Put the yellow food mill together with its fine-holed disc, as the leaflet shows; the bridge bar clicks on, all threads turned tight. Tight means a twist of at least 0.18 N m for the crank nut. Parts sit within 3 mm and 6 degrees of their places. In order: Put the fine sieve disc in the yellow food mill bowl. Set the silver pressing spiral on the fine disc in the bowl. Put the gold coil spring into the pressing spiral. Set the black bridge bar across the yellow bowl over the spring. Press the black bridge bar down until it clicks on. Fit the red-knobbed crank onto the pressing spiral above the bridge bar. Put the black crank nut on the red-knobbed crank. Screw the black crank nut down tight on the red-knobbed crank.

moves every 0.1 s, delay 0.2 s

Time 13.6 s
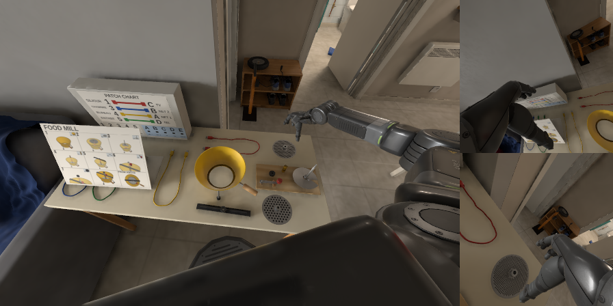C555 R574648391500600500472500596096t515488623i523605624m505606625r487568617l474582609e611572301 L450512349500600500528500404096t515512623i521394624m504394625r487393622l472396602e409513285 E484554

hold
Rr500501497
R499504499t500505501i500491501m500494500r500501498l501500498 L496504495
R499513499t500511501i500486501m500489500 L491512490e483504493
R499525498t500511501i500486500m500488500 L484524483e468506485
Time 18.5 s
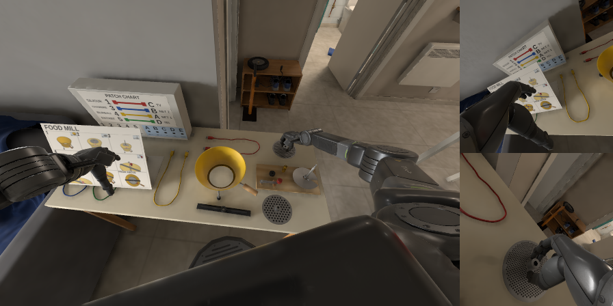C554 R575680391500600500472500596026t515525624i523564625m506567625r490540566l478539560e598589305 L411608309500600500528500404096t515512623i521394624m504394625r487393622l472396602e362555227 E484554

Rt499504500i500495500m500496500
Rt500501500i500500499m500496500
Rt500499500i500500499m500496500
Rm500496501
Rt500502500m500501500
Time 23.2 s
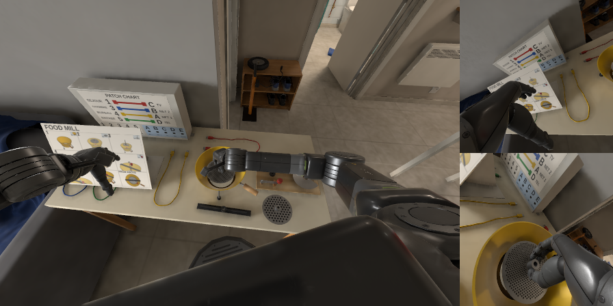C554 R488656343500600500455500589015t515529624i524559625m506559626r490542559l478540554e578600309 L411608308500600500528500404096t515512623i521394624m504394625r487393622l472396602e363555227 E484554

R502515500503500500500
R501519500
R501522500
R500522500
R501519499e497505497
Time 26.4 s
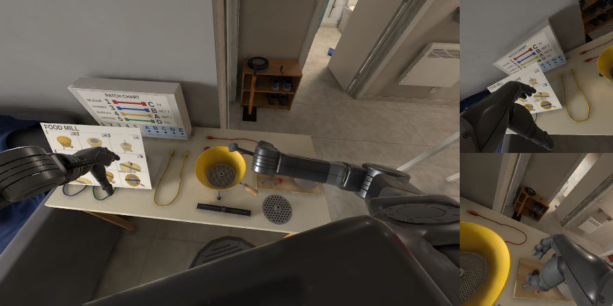C554 R528638343494599512539491592039t515520624i524573626m506574625r490540566l479539560e598598297 L411607308500600500528500404096t515512623i521394624m504394625r487393622l472396602e363555227 E484554

R545490499501521503500e523482488
R546492498500521503500
R546493499500521502500
R547496498501521503500
R546497499501521503500
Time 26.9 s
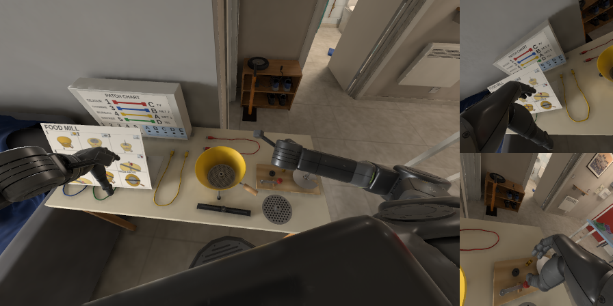C554 R549633343494599516568493573039t515520624i524573626m506574625r490540566l479539560e609591290 L411608309500600500528500404096t515512623i521394624m504394625r487393622l472396602e362555227 E484554

R546499498501521503500
R545501499501521502500
R545505499501521502500e517475489
R544508499501521503500
R541513499501520503500
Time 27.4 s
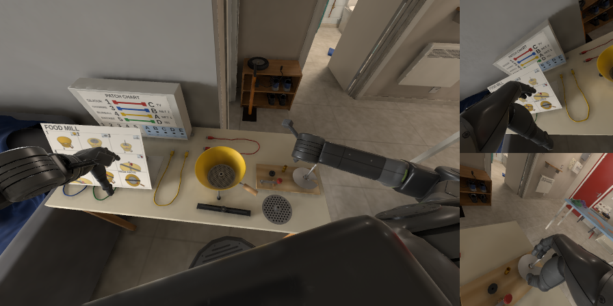C554 R571633342495598519589496545039t515520624i524573626m506574625r490540566l479539560e619581283 L411608309500600500528500404096t515512623i521394624m504394625r487393622l472396602e362555228 E484554

R535517499501518503500
R524519499501513502500
R513518499500508501500
R504513499
hold
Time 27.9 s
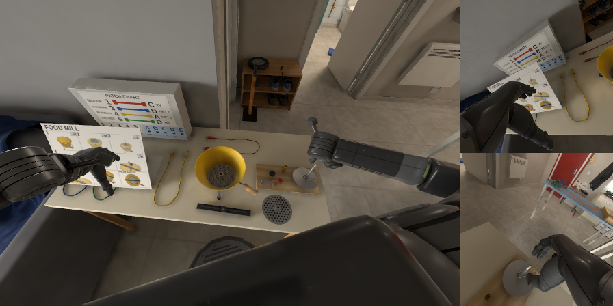C554 R589639342496597522599500517039t515520624i524573626m506574625r490540566l479539560e624573279 L411608309500600500528500404096t515512623i521394624m504394625r487393622l472396602e362555228 E484554

hold
hold
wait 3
R499499501
hold
hold
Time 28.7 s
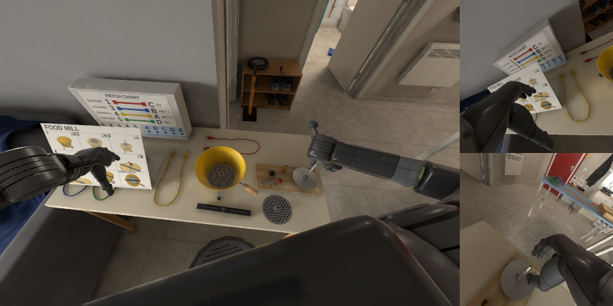C554 R590643342496598522599501514039t515520624i524573626m506574625r490540566l479539560e624575279 L411608308500600500528500404096t515512623i521394624m504394625r487393622l472396602e362555228 E484554

hold
R499510500501503499500
R498522501501505499500
R498537501500505500500
R499544501500503500500
R499548500
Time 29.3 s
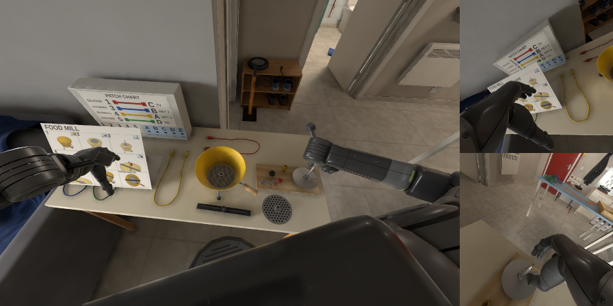C554 R589648342498597523600500510039t515520624i524573626m506574625r490540566l479539560e622579279 L411608309500600500528500404096t515512623i521394624m504394625r487393622l472396602e362555228 E484554

R499545499e487524498
R500537499e489518499
R500527500e491513500
R500514500
R500506500
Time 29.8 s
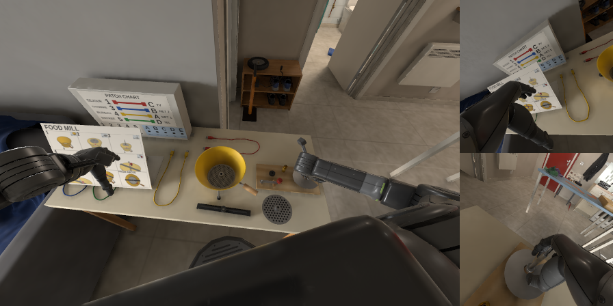C554 R589668342498597523600500508039t515520624i524573626m506574625r490540566l479539560e616591278 L411608308500600500528500404096t515512623i521394624m504394625r487393622l472396602e362555228 E484554

hold
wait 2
R500502500500501500500t500505500i500494500m500496500
R500505500
R500506500t500505500i500494500m500496500
R500504500t500505500i500494500m500496500
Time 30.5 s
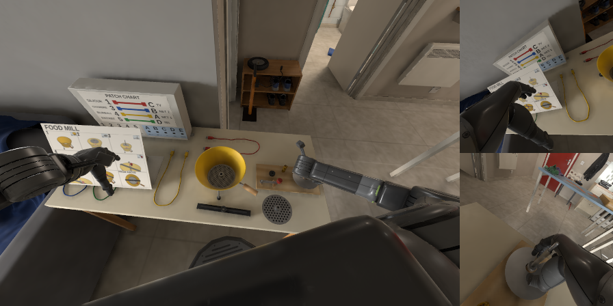C554 R589671342498597523600500508037t515520624i524572626m506573625r490540566l479539560e614593278 L411608308500600500528500404096t515512623i521394624m504394625r487393622l472396602e362555228 E484554

Rt500504500i500494500m500496500
Rt500504500i500494500m500496500
Rt500504500i500494500m500496501
Rt500505500i500494500m500496501
Rt500499500i499493500m500495500
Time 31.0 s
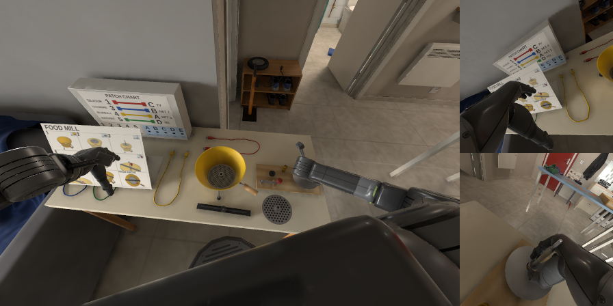C554 R590673342498597523600500507021t515528624i524562626m506566625r490540566l479539560e614594278 L411608308500600500528500404096t515512623i521394624m504394625r487393622l472396602e362555228 E484554

Ri499499499m500494499
Rt500499500m500494500
R499494500m500497500
R499483500t501507499i499493499m500499499r500500499l500500499
R493471501500499500500t501508498r500500497l500500498
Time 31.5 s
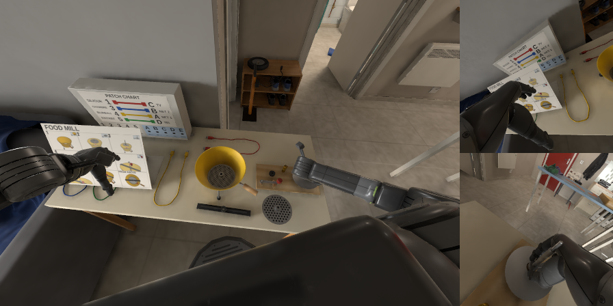C554 R590673342499597523600500507017t515527625i524559626m506560626r490540566l479539560e614594278 L411608308500600500528500404096t515512623i521394624m504394625r487393622l472396602e362555228 E484554

R483461501500497500500l500500497
R469458500500495500500i500497499m500499499r500500497
R459456501500494500500t500502499i500498499m500497499r500500497l501501498e493502514
R449458501500494501500t500502500i500496499r500500497l501501498e485510518
R440460501500493501500t500502500i498493498r500500497l500501498e477517522
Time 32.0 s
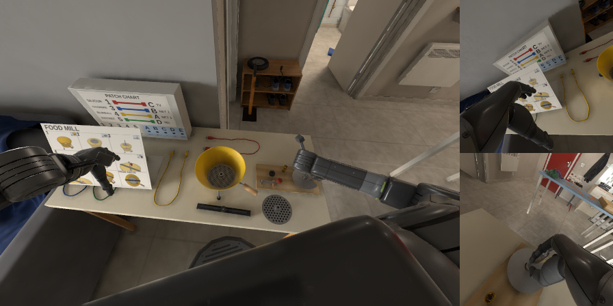C554 R585660342498597523599499510010t516535623i523554625m507566627r490540563l479539557e615591279 L411608308500600500528500404096t515512623i521394624m504394625r487393622l472396602e362555228 E484554

R437465501501493501500t500502500m500471493l500500498e471521522 L496500500500500499500
R450474502500495500500r500501498l500500498e478504531
R462482502500496501500i500499500l500501498e487479542
R469485502500497500500t499499501i501500501m500498501r500500506l500499506e490462551
R466484501500496500500e482457554
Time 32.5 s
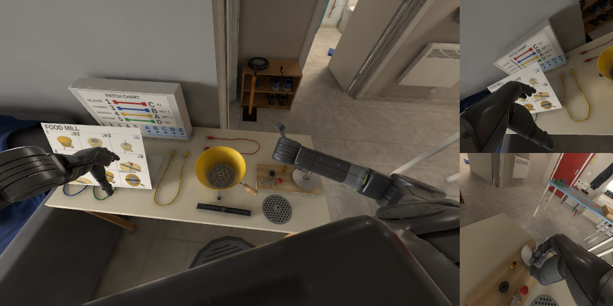C554 R561643342496597522598500520001t516537623i523550624m506557624r490541560l479540554e607596289 L411608309500600500528500404096t515512623i521394624m504394625r487393622l472396602e363555227 E484554

R460484501500496500500t499501502m501498502e472460553
R453484500499496500500t500503501m500496500e463466550
R446485501499495500500t500504500m500495500e453471547
R440488501499494500500t500506500e445477542 L499500499
R436493501500494500500t500505498i499498499m500499499l500500499e440487534 L500499499
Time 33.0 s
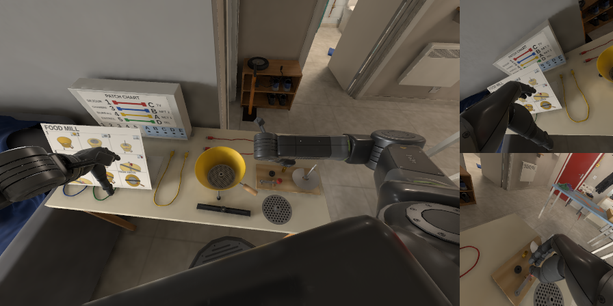C554 R543637343495597523597500526000t515537625i524551625m506554626r490540565l479539560e596579313 L411608309500600500528500404096t515512623i521394624m504394625r487393622l472396602e362555227 E484554

R436500501500494500500t501508498i499496499m500498499r500500497l501500497e438496525
R437508501500494500500t501505498i499497499e440505516
R440516501500494501500t501504499e443510509
R444526500500494501500r499500497l500501498
R451534500500494501500
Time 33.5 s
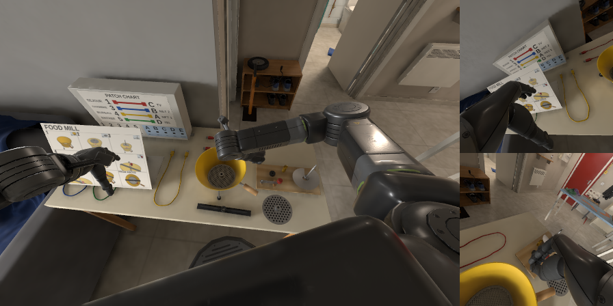C554 R517634343493597522594499534000t515542624i524550625m506551625r491541564l479539558e569574327 L411608308500600500528500404096t515512623i521394624m504394625r487393622l472396602e363555227 E484554

R459541500500494500500r500501498
R469543499500494500500r500501499l500500499
R480539499500495501500e476517491
R489530500
R497522500
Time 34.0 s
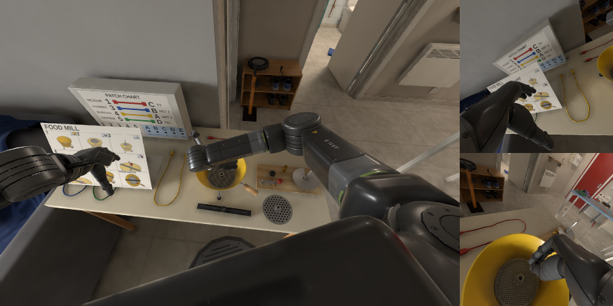C554 R492651343492598520590499543000t515541624i523550625m506551625r490541561l479540555e547583325 L411608308500600500528500404096t515512623i521394624m504394625r487393622l472396602e363555227 E484554

R500514500
R502507499
hold
hold
hold
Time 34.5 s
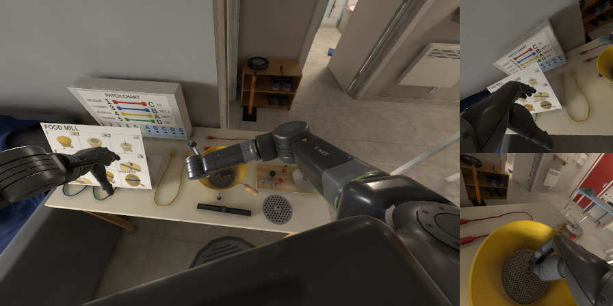C554 R488661343490597520589500545000t515541624i523550625m506551625r490541560l478540555e543587323 L411608308500600500528500404096t515512623i521394624m504394625r487393622l472396602e363555227 E484554

hold
hold
hold
R502499499
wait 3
R507490499500497500500t500502499i500499500m500500499
R515481499500493500500t500494500i501507501m500508500r500500502l501500502
R526471499501490500500t500484501i501517501m500518501l500500503
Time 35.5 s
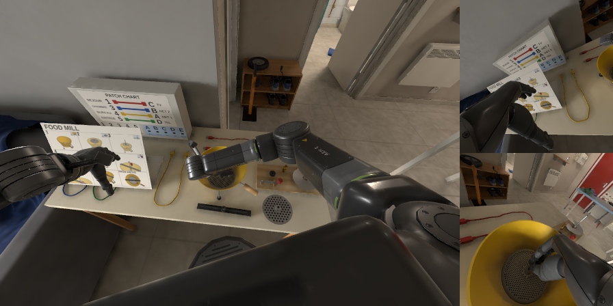C554 R489661343490597520589500545000t515541624i523550625m506551625r490541560l478540555e543587323 L411608308500600500528500404096t515512623i521394624m504394625r487393622l472396602e363555227 E484554

R535468498500487500500t500479500i500521500m500521500l500500503e543475511
R543465499500485500500i500518499m500516500r500500502e552468510
R549465499500484500500r500500502l500500502e559465505
R552468499500484500500t500497500i500504500r500500502e564466498
R554470498500483500500r500500502e567467489
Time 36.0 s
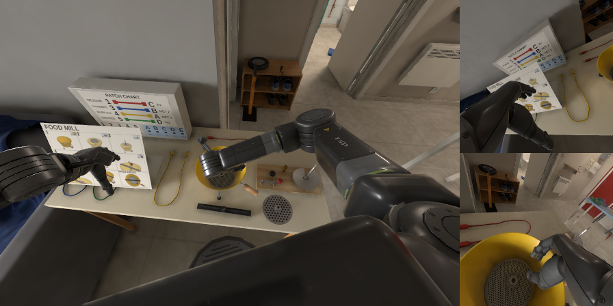C554 R500649343486597519580500560032t515523624i524570626m506571625r490541563l478540558e559578327 L411608308500600500528500404096t515512623i521394624m504394625r487393622l472396602e363555227 E484554

R556473499500483499500l501499501e571467481
R557474499500483499500r500499501e573468471
R557477500499483500500r500499501e573469460
R558478499499483500500e573471448
R559481499500484500500e571476436
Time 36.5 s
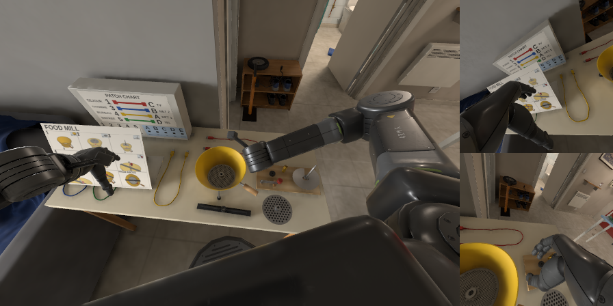C554 R522637342483597515563499578039t515520624i524574626m506574625r490541565l479539560e591562322 L411608308500600500528500404096t515512623i521394624m504394625r487393622l472396602e363555227 E484554

R558483499500484500500e564482426
R559487499500484500500
R560489500500483500500
R561495500500483500500
R560500500500483500500
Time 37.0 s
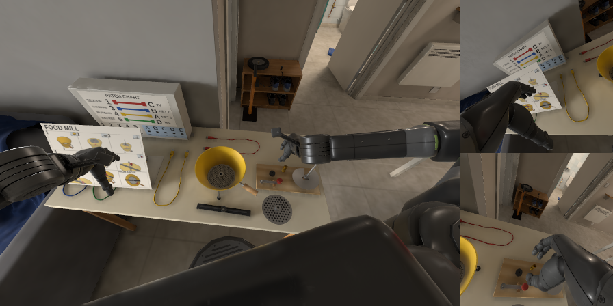C554 R552627342479598508537500593039t515520624i524574626m506574625r490540566l479539560e622552292 L411608308500600500528500404096t515512623i521394624m504394625r487393622l472396602e362555227 E484554

R558509500500483500500e512497441
R555517500500483500500
R546527501501484500500
R537533501501486500500
R523533501501489500500
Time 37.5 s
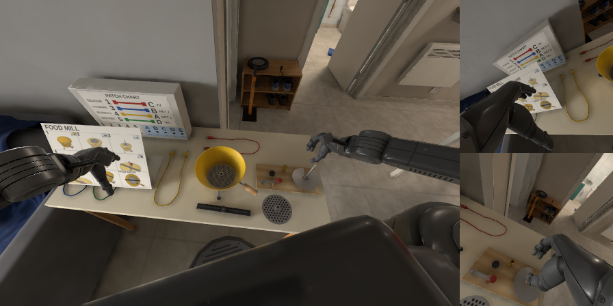C554 R579629342478598502511500599039t515520624i524574626m506574625r490540566l479539560e632549261 L411607309500600500528500404096t515512623i521394624m504394625r487393622l472396602e362555228 E484554

R511527501500493500500
R502516501
hold
hold
hold
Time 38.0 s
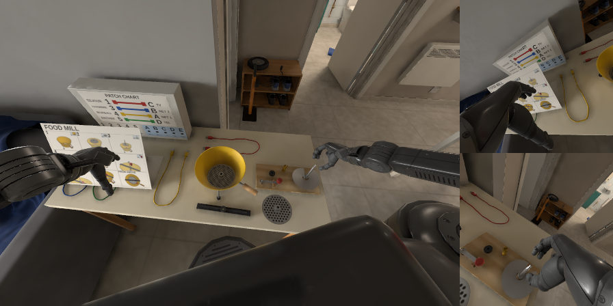C554 R590643342477597499495500600039t515520624i524574626m506574625r490540566l479539560e632548264 L411607308500600500528500404096t515512623i521394624m504394625r487393622l472396602e362555227 E484554

hold
hold
hold
R498500501
hold
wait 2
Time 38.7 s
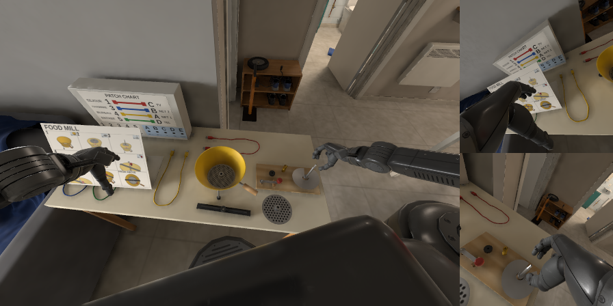C554 R590643342478597499495500600039t515520624i524574626m506574625r490540566l479539560e632548264 L411607308500600500528500404096t515512623i521394624m504394625r487393622l472396602e362555227 E484554

R499509500
R499520501500501500500
R499527501
R499526501
R499524500
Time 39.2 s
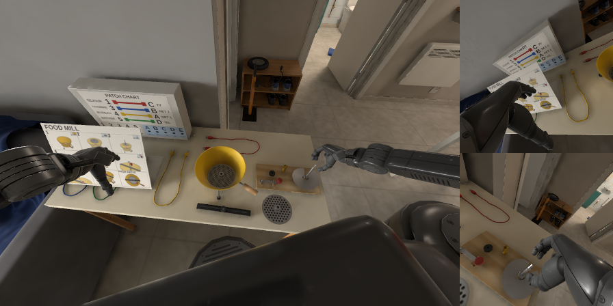C554 R590646343478597499495500600039t515520624i524574626m506574625r490540566l479539560e632550267 L411607309500600500528500404096t515512623i521394624m504394625r487393622l472396602e362555228 E484554

R499523500
R500523501500501499500
R500523501
R499523500
R499523500
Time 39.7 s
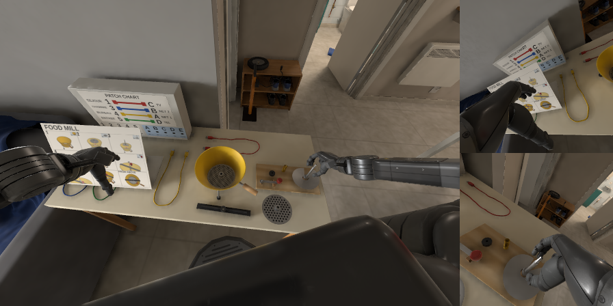C554 R590658343478598499496500600039t515520624i524574626m506574625r490540566l479539560e629552277 L411607308500600500528500404096t515512623i521394624m504394625r487393622l472396602e362555227 E484554

R498522500500500501500
R499520500
R499513500
hold
hold
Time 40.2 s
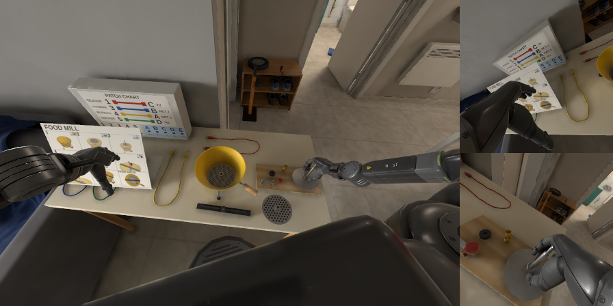C554 R590668343478598499496500600039t515520624i524574626m506574625r490540566l479539560e624556287 L411607308500600500528500404096t515512623i521394624m504394625r487393622l472396602e362555227 E484554

hold
hold
hold
R500499499
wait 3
R499503500t500504500i500496500m500497500e500505498
R499506500t500505500i500494500m500495500e499507500
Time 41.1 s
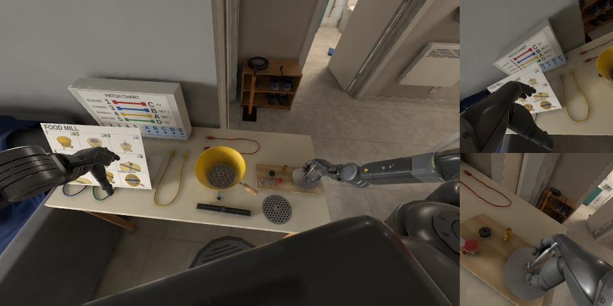C554 R590671342478597499496500600039t515520624i524574626m506574625r490540566l479539560e624556288 L411607308500600500528500404096t515512623i521394624m504394625r487393622l472396602e362555227 E484554

R499507500t500505500
R499504501t500504500i500494500m500495500
Rt500504500i500494500m500495500
Rt500504500i500494500
Rt500505500i500494500m500495500
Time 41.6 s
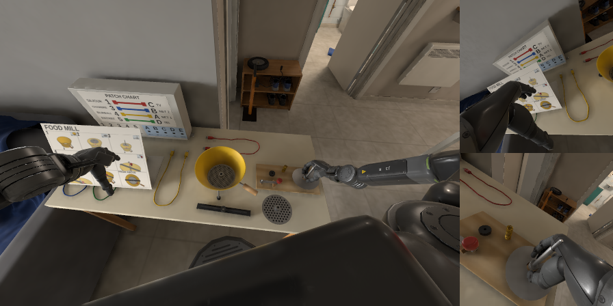C554 R589673343478597499496500600027t515525624i524567626m506568625r490540566l479539560e623559288 L411608308500600500528500404096t515512623i521394624m504394625r487393622l472396602e362555227 E484554

Rt500505500i500494500m500495500
Rt499500500i500494500m500495500
Ri499498499m500495500
Rt500503499i499497499m500499500
R499499499t501509498i499497499m500499499r500500499l500501498
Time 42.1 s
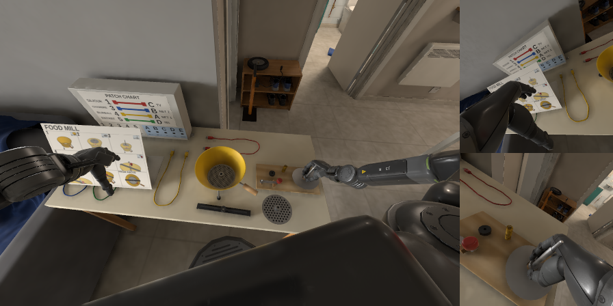C554 R589673343478597499496500600017t515528625i525559626m506561625r490540566l479539560e623559289 L411608308500600500528500404096t515512623i521394624m504394625r487393622l472396602e362555227 E484554

R499496499t501512498i499496499r500500497l501500497
R499492500t501510498m500498499
R500487500t500506499r500500497l500500497
R500485500r500500497
R500484500e507493485
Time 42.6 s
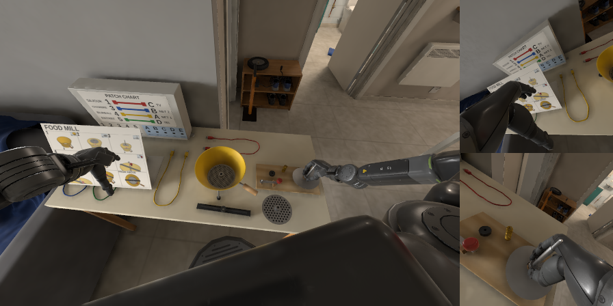C554 R589672342478597499496500600015t515530625i524559626m506562625r490540563l479539557e624558288 L411608308500600500528500404096t515512623i521394624m504394625r487393622l472396602e362555227 E484554

R499487500t501507498r500501498l500501498
R499492500500499500500r500501498
R499496500t502508497i499495498m500496498
Rt501508498r500501498l500501498
hold
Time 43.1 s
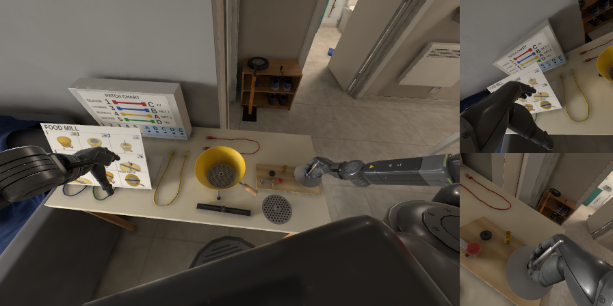C554 R589667343478597499496500600015t515530625i524559626m506561625r490541560l478540554e626556283 L411607308500600500528500404096t515512623i521394624m504394625r487393622l472396602e362555227 E484554

R498498500500501500500m500497499
R493490499500503500500
R486481498501506500500r499501499
R475472496501510500500
R465467495500513500500
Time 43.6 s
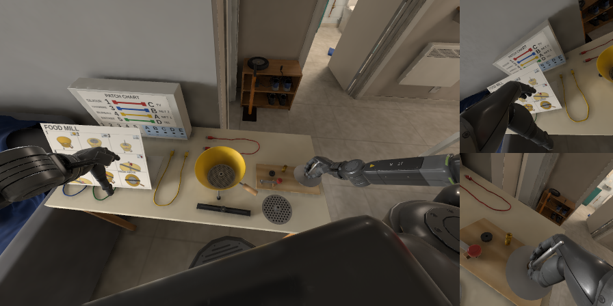C554 R589666342478597499497500600015t515530624i524559625m507561625r490542558l478541553e626555283 L411607308500600500528500404096t515512623i521394624m504394625r487393622l472396602e362555227 E484554

R455465495499515500500
R451466497499516500500
R447469499499516500500
R446471501500517500500e485511532
R444473501500517500500e477514543
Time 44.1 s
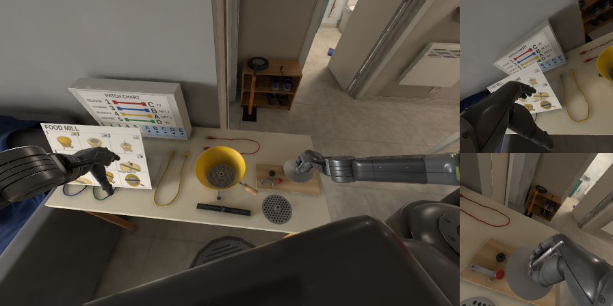C554 R570650341478597505520500598015t515530624i524559625m507561625r490542558l478541552e627553281 L411607309500600500528500404096t515512623i521394624m504394625r487393622l472396602e362555228 E484554

R443476501500517501500e470516549
R442478503500516500500e459515557
R442481503500517500500e448517559
R440483503500517500500e439517558
R440488503500517500500
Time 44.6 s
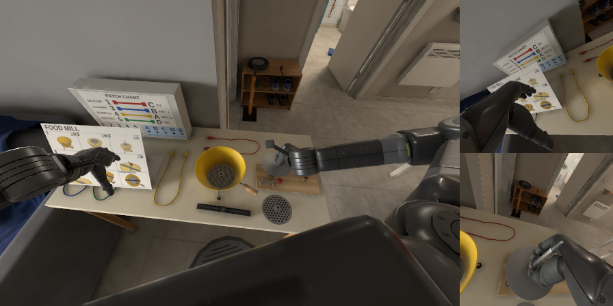C554 R547640341479597510544500590015t515530624i524559625m507561625r490542558l478541552e616559301 L411608308500600500528500404096t515512623i521394624m504394625r487393622l472396602e362555227 E484554

R440493504500517500500
R439499503500517500500t502509498i500496499e426522536
R439506502500517500500e424524527
R442513501500516500500e426525517
R446523500500516500500e431529507
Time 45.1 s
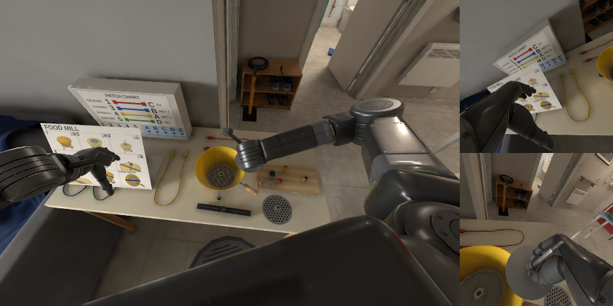C554 R516635343483597516569500573015t515530624i524559626m507561625r490542558l478541552e585568323 L411608308500600500528500404096t515512623i521394624m504394625r487393622l472396602e363555227 E484554

R451531501500516500500e436530499
R460538500500516500500e444531492
R469540500500515501500e454528488
R480536499501512501500
R489529500501508501500
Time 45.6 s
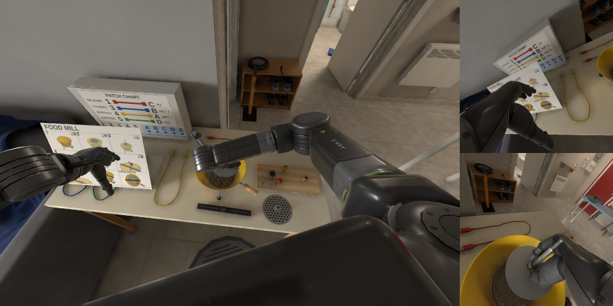C554 R493649343488597519586500552015t516530624i525559626m507561625r490542558l478541552e554582326 L411608308500600500528500404096t515512623i521394624m504394625r487393622l472396602e363555227 E484554

R497520500
R500514500
R501507499
R501502499
hold
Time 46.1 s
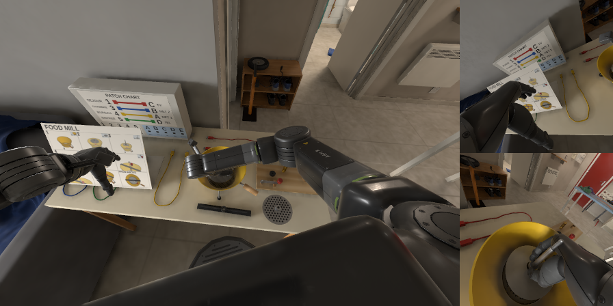C554 R488661344490597521590500543015t516530624i525559626m507561625r490542558l478541552e544590322 L411608308500600500528500404096t515512623i521394624m504394625r487393622l472396602e363555227 E484554

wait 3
R502499499
hold
R502499499500501500500
hold
hold
R501499498
